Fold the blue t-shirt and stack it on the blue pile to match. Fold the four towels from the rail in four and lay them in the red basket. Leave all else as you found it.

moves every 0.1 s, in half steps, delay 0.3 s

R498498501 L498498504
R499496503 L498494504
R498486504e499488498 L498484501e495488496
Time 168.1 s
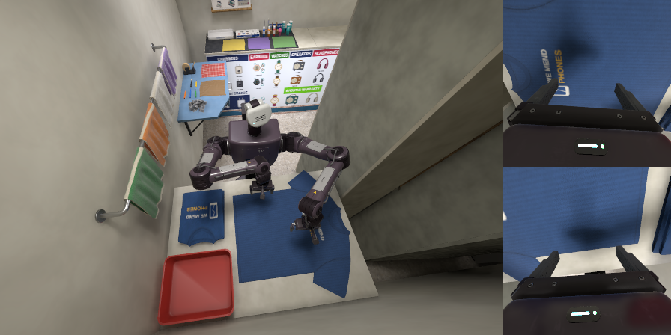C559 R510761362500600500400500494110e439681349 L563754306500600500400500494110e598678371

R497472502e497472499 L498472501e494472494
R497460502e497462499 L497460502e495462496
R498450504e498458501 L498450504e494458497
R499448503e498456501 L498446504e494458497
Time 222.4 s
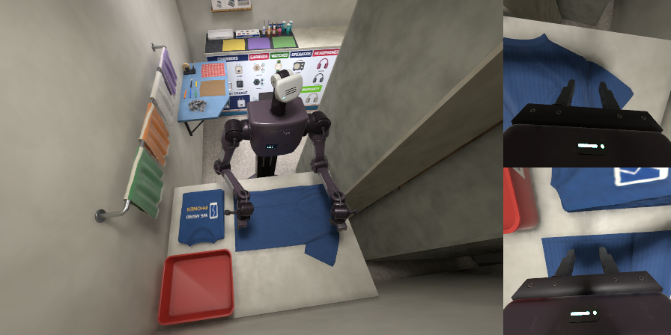C559 R475778319475596491489506599046e448747403 L618772312527596493512489401046e602747405

L498496488
hold
hold
hold
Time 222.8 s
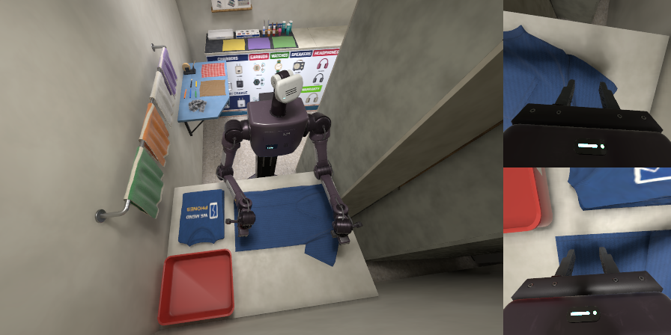C559 R476777309474596492489505599046e453746393 L616770298527596494512490401046e603740390

R499500498
hold
L498500501
hold
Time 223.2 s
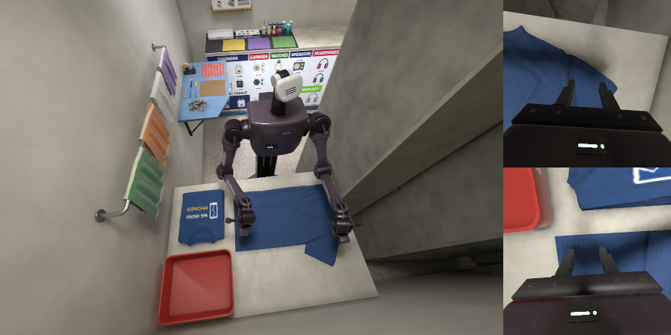C559 R476777310474596492489506599046e453747393 L616769298527596493512489401046e603740390

hold
hold
hold
B503500500
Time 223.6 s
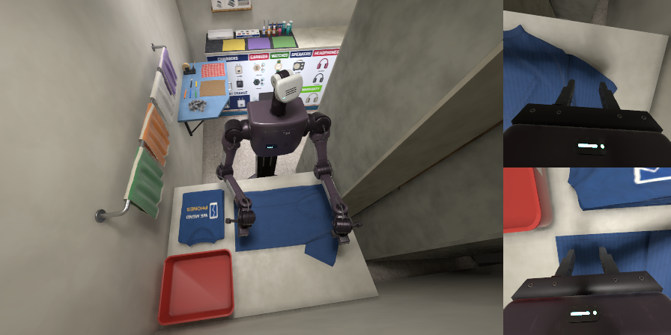C559 R476777309475596492489506599046e453747393 L616770298527596493512489401046e603740390

B512500500
B523500500
B530500500
B529500500
B520500500
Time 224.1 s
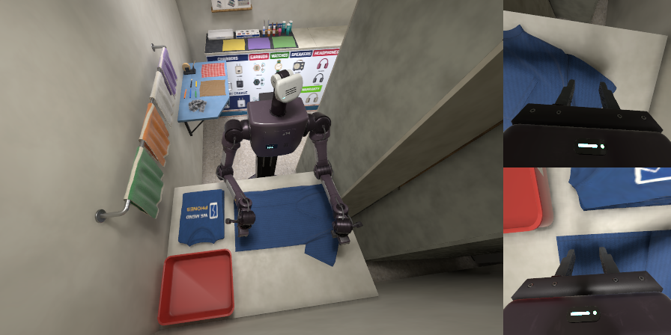C559 R476777308475596491489506599046e453747391 L616769297527596492512489401046e603740388

B508500500
hold
hold
hold
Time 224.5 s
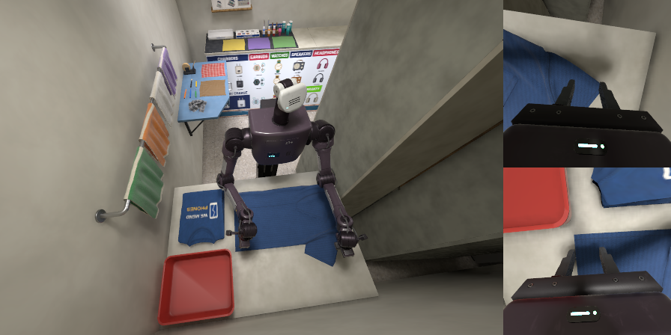C559 R478778294474596492489505599046e455747379 L618771282527596493512490401046e604740376

hold
hold
hold
hold
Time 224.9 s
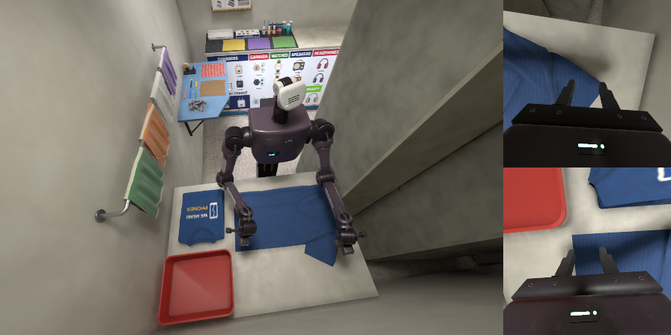C559 R477777297475596491489506599046e455747380 L617769286527596492511489401046e604740376

hold
hold
R495516496502500499500 L491522489503500505500
R492532491503500501500 L484546477504500511500
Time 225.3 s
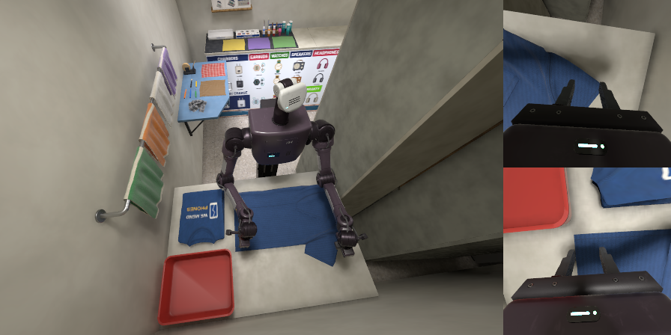C559 R478777295474596492489505599046e455747380 L617770284527596493512489401046e604740376

R491536489503500501500 L481552474504502511500
R492534491503500501500 L480552477504502511500
R492534493504500500500 L481550479505500513500
R492534493 L480550477505500513500
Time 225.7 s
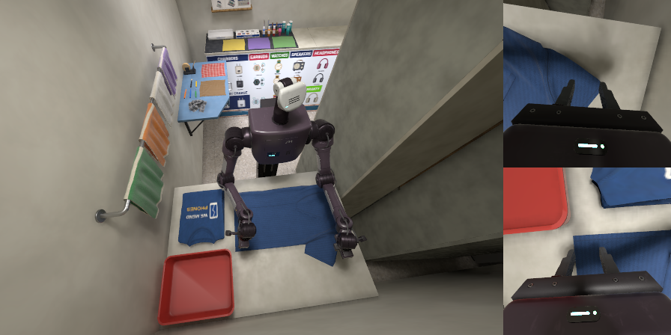C559 R477781295474596493489504599046e456747380 L616775282523597494512492401046e602739374

R491534492502498499500 L482550476504502511500
R491534492503500501500 L483548478504502511500
R494530494 L489540488
R499526498500500500500 L496530498
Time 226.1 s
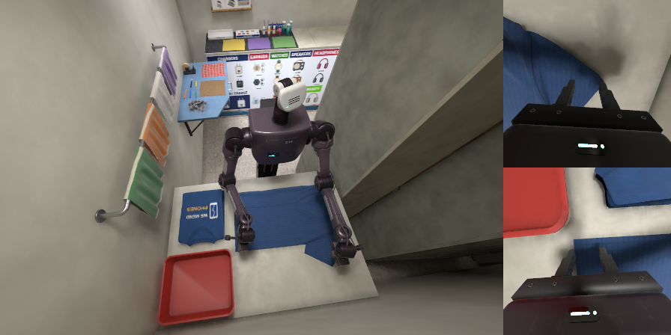C559 R475789292474597496489502599046e458747379 L612787276514599499512497401046e599735367

R500526504 L500526504
R500524504 L501522506
R501518502 L500516504
R501510502 L501512502
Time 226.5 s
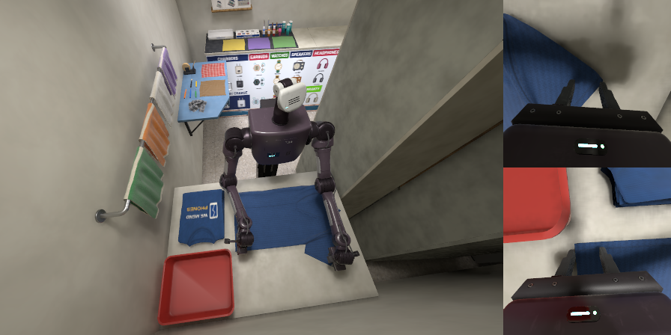C559 R474796290474597497489500599046e460747378 L609797272509600501511500401046e597731362

R501508502 L500508500
R499506503 L499506503
R499504503 L498506504
hold
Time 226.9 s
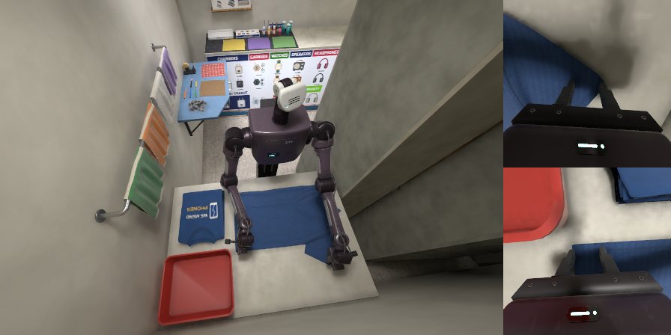C559 R474801291474597497489500599046e461748379 L609801272509600501511500401046e597731362

hold
R500504504500500500491 L499506507500500500491
R499504507500500500490 L499506510500500500490
R500504512500500500490 L498506513503500501490
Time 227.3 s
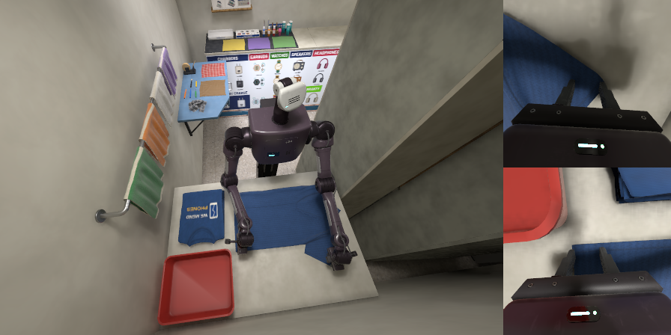C559 R474801291474597497489500599046e461748379 L609801272509600500511499401046e597730361

R499504514 L497506515
R498504513500500500490 L498506517
R497504511500500500490 L498506517500500500490
R497504511500500500490 L499506514500500500490
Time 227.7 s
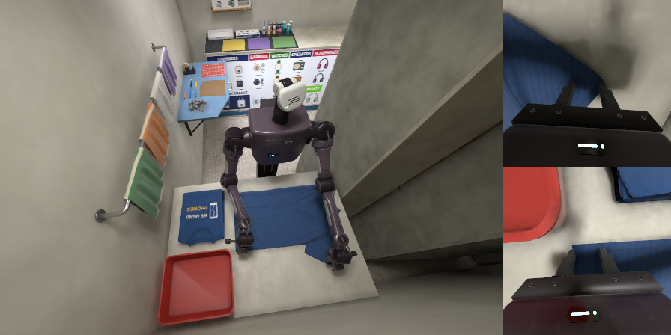C559 R474801292474597497489500599040e461748379 L609801273509600500511499401046e597731362

R497504511500500500490 L499506514502500499490
R498504513500500500490 L498506517503500501490
R497504515500500500492 L498506517502500499491
R498504513501500502495 L499504514502500499492
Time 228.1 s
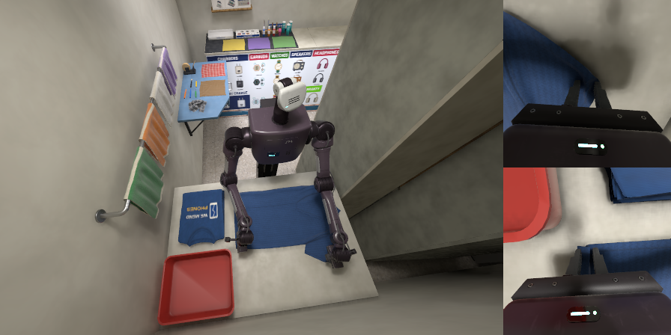C559 R473801294474597497489500599020e460748381 L609801275508600500511499401026e597733364

L500506509503500501495
hold
R498504504502500499500 L498506505500500500500
hold
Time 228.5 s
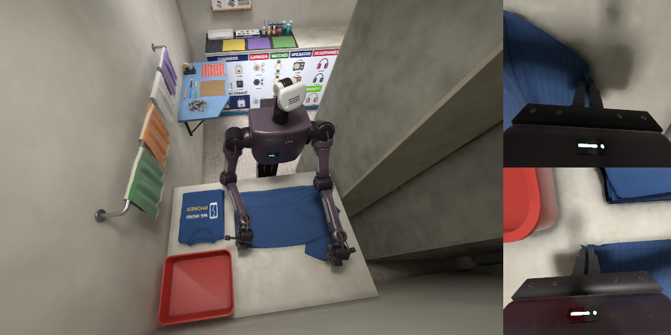C559 R473801295474597496489501599004e459749383 L609801277509600500511499401007e597735367

hold
R498498505498500501500 L500490512
R499492507 L499476519500500500500
R498486508496500500500 L498464522497500499500
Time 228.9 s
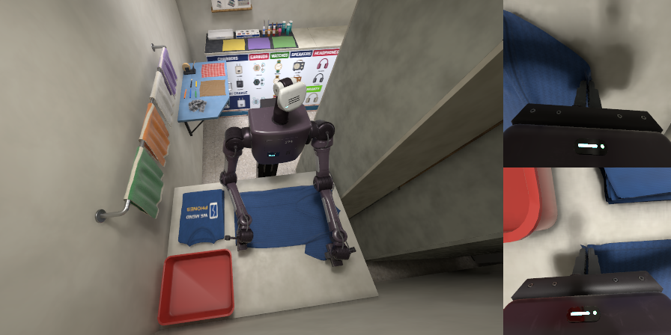C559 R473801295475597497488501599004e459749383 L609801277508600500511499401003e597735367

R497482511493500499500 L498460524
R498482513495500498500 L497458527497498499500
R500480509495500498500 L496458530
R499480510493500499500 L496458534497500499500
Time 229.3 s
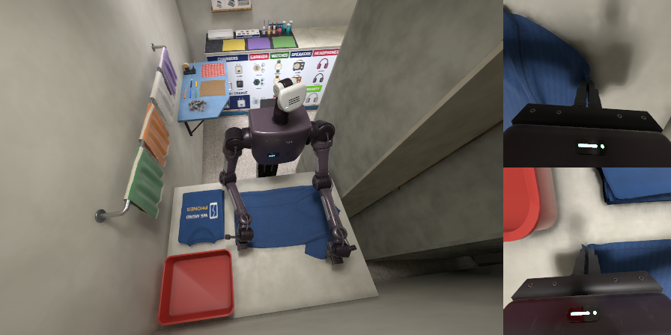C559 R473800296474597495488502599004e458749385 L608797280509600499511499401003e597738371

R500482512493500499500 L497456539
R499482514493500499500 L496456546497500499500
R499480514493500499500 L495458549497500499500
R497480515493500499500 L494462554497500499500e483516535
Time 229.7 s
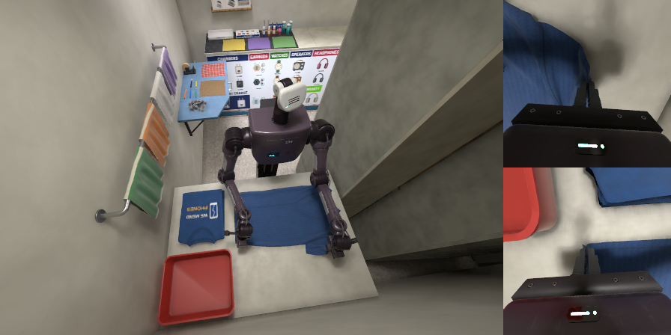C559 R473796298475596490488507599004e455749388 L608788286509600497511496401003e596743378

R496484518493500499500 L494464559497500499500e480516539
R496486518491500500500 L494466563497500499500
R499486519490500499500 L493468566498500501500
R499486519492500498500 L494472567498500501500
